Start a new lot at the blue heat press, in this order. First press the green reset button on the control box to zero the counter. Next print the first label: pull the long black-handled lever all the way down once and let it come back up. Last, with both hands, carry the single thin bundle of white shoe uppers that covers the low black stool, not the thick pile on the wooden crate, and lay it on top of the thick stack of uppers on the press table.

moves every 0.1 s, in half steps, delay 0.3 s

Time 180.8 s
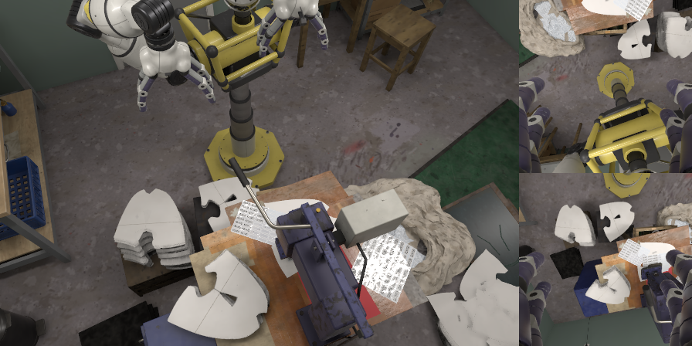C561 R430761469500600500599500515202t529383735i529616735m471616735r471384735e351735536 L531761531500600500401500485202t529617735i529383735m471383735r471617735e564725634

hold
Lt500488505i500506503m500506503r500493503
Lt500441516i500530511m500522509r500478509
Lt500392510i500564516m500568516r500429516
Lt500361483i500583511m500587512r500414512
Lt500383462i500572503m500576504r500421503
Lt500435468i500540499r500458498
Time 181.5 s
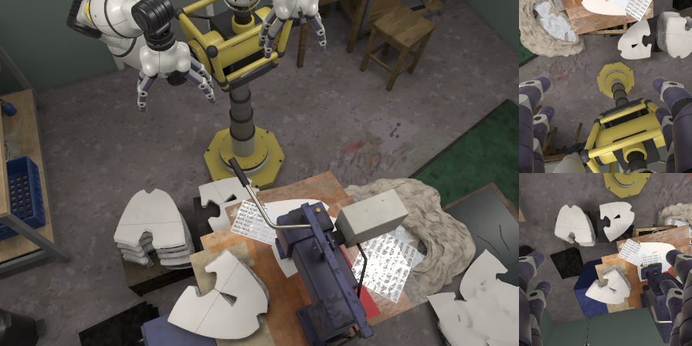C561 R430761469500600500599500515202t529383735i529616735m471616735r471384735e351735536 L531761531500600500401500485151t529577748i529401742m471397741r471602741e564725634

Lt500469479i500512500m500513498r500488499
Lt498475482i500528497m500501499r500501499
Lt492493493i500547481m500514485r500494486
Lt480514499i500539456m500508459r500492459
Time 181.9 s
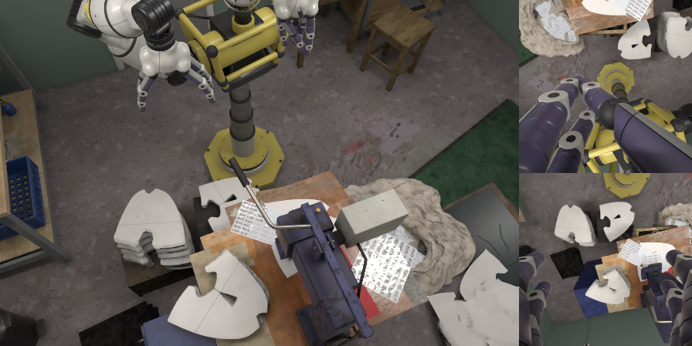C561 R430761469500600500599500515202t529383735i529616735m471616735r471384735e351735536 L531761531500600500401500485000t529466731i529448752m471482749r471517749e564725634

Lt477527501i500532432m500503435r500502434
Lt478536505i500524433m500491441r500501443
Lt492519501i500510458r500505469
Lt495510500i500494492m500493488r500504487
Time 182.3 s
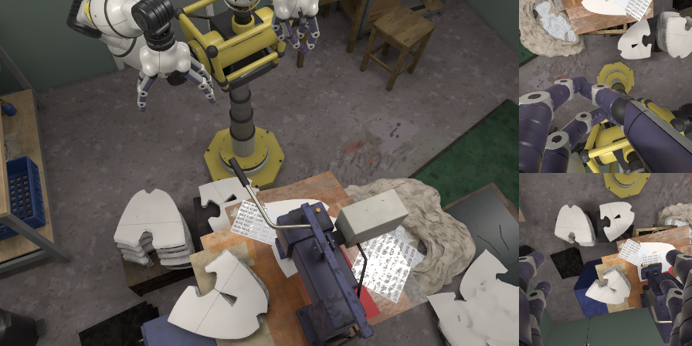C561 R430761469500600500599500515202t529383735i529616735m471616735r471384735e351735536 L531761531500600500401500485000t516472729i529461735m471491723r471512724e564725634

Lt498502500i500497496m500497496r500505494
Rt500501500i500499500m500499500r500501500 Li500498497
R503504497t500512500i500488500m500488500r500512500 L503504495497500500500t500499500i500500496r500501498e511502498
R509508492499498498500e497508484 L505512485494500500500t500499500i500501498e526506494
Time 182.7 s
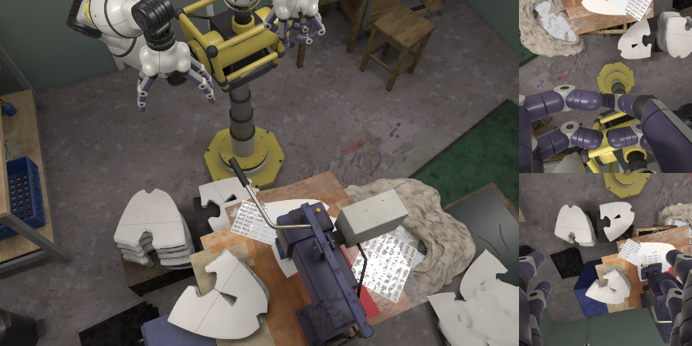C561 R430761469500600500599500515202t529383735i529616735m471616735r471384735e351735536 L531761531500600500401500485000t501502733i529481678m471483675r471516676e564725634

R523518483497494500500t500510499i500489499m500489499r500511499e496516464 L514526464489500499500e534506494
R536532474496492498500t500506499i500490499m500490499r500510499e502516459 L522540442483500499500e550510491
R548544464496490498500t500505500i500489500m500489500r500511500e509512464 L529554423477502498500e560514493
R557548459495488497500t500506500i500488500m500488500r500512500e515508469 L535562412472502498500t500499501i500501499e560514499
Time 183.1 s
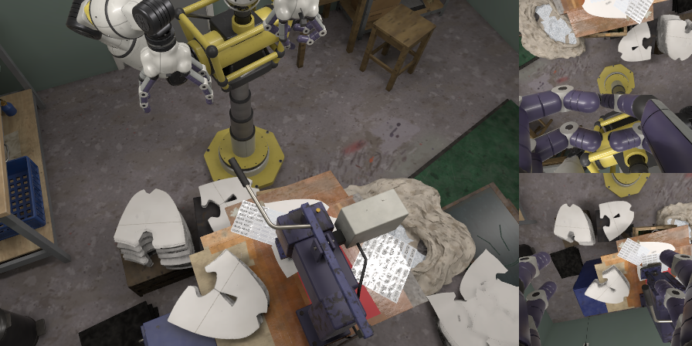C561 R431762468501600499599499516184t529395735i529605735m471605735r471395735e351736535 L532763529501600497401500485000t500501734i529481674m471482673r471518673e566725633

R559548458492488497500t500508500i500488500m500488500r500512500e517506470 L539566407469502498500e572518499
R557552456492486497500t500508500i500488500m500488500r500512500e514512464 L539570404467502499500
R560552454490486495500t500508500i500488500m500488500r500512500e507526447 L537570402466502500500
R559554455492488494500t500509500i500488500m500488500r500512500e506528445 L536570404465502499500
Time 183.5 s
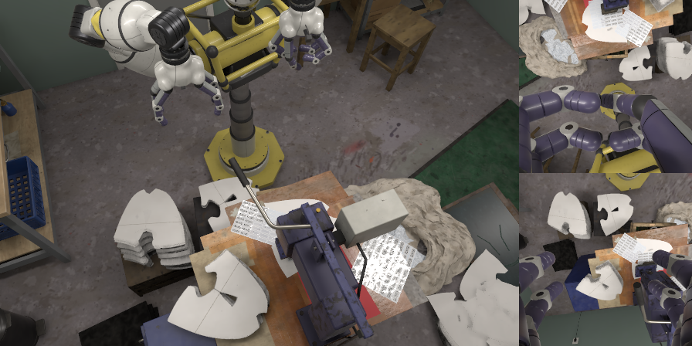C561 R442771460501600496597500524162t529403734i529591735m471591735r471409735e353738527 L539774511503598482401501486000t500501734i529482673m471482673r471518673e576728631

R557552456492488494500t500509500i500488500m500488500r500512500e510520457 L536568404463502497500
R560550456492486494500t500510500i500488500m500488500r500512500e515512469 L539568404463502497500
R561550458490486495500t500510500i500488500m500488500r500512500e514524454 L540570405465502499500
R562554455490486495500t500510500i500488500m500488500r500512500e511534446 L537572402465502499500
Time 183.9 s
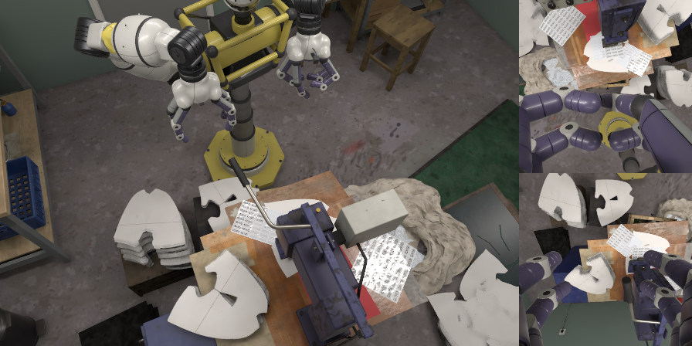C561 R454783451503600491595500533135t529415734i529575734m471575734r471424734e357741517 L546789490505593462401500487000t500500735i529482673m471482673r471518673e586732629

R555550456492488494500t500510500i500488500m500488500r500512500e510528457 L536570404465502496500
R547544463492490494500t500511500i500488500m500488500r500512500e511518470 L537572405465502496500
R538530473493492495500t500512500i500488500m500488500r500512500e506514476 L539568407463502497500e527524477
R526520481493494495500t500512500i500495500m500495500r500505500e500518479 L539572404463504497500e524528466
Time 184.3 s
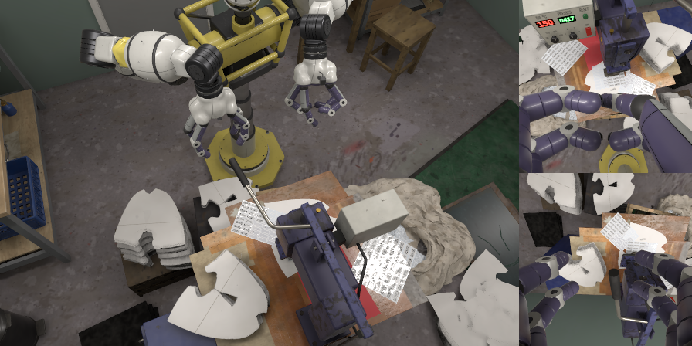C561 R467793441506599486591501542108t529427734i529561734m471561734r471439734e362745508 L554803468506582444401500488000t500500735i529482673m471482673r471518673e592735626

R515512487t500512500i500495500m500495500r500505500e493516485 L539574404466504497500
Rt500512500 L535574402465502496500
Rt500501499i500495499m500495499r500505499 L527558421469502498500
Rt500507498i500486497m500486497r500514497 L521542445477502498500
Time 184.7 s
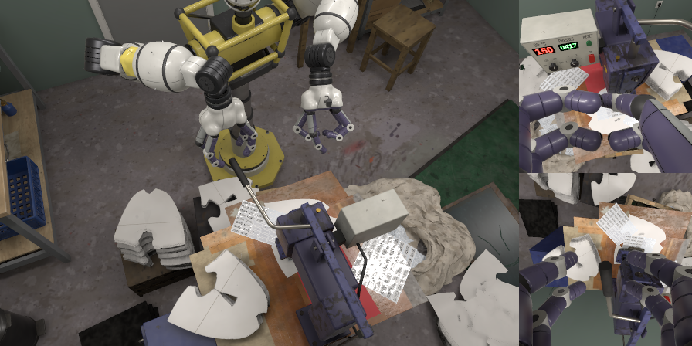C561 R475799436508598483588501547081t529443734i529549735m471549735r471451734e366749502 L562818447507568427401500490000t500500735i529482673m471482673r471518673e595740619

Rt500503500i500496500m500496500r500504500 L518526463483500499500
R500500503t500510499i500491498m500491498r500509498 L515522469486498496500e417490476
Rt500500502i500508502m500508502r500492502 L512522468489498496500e458504473
Rt500498501 L511520470490498498500e522524473
